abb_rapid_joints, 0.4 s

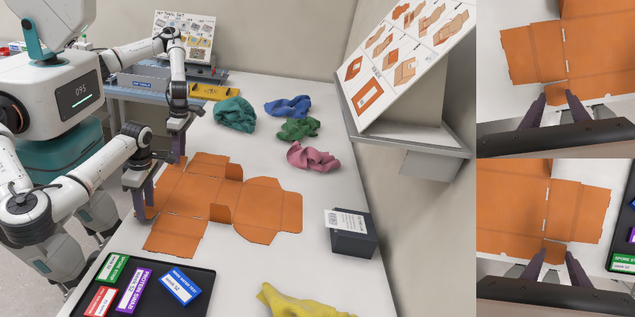R joints 74 40 -76 119 -98 97 -103, 377 -130 41, -1 5 -100, -1 -100 -5, 51. L joints 113 46 -121 122 -82 67 -111, 378 183 41, 0 -5 -100, -1 -100 5, 51. Torso joints 316. Base. Camera 717 -814 695, -10 84 -53, 98 16 8
T_ROB_R: MoveAbsJ [73.7,40.2,-75.7,119.0,-98.2,96.6,-102.7], vmax, fine, tool0;
T_ROB_R: g_MoveTo 51.0;
T_ROB_L: MoveAbsJ [113.1,46.4,-121.4,121.6,-82.3,67.4,-111.2], vmax, fine, tool0;
T_ROB_L: g_MoveTo 51.3;
Set_torso [316.1];
Set_base [0.0,0.0,0.0];

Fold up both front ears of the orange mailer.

T_ROB_R: MoveAbsJ [76.9,32.8,-72.2,116.3,-94.0,96.6,-98.4], vmax, fine, tool0;
T_ROB_R: g_MoveTo 49.7;
T_ROB_L: MoveAbsJ [115.7,41.7,-116.3,120.4,-74.8,65.7,-108.7], vmax, fine, tool0;
T_ROB_L: g_MoveTo 50.0;
Set_torso [314.2];
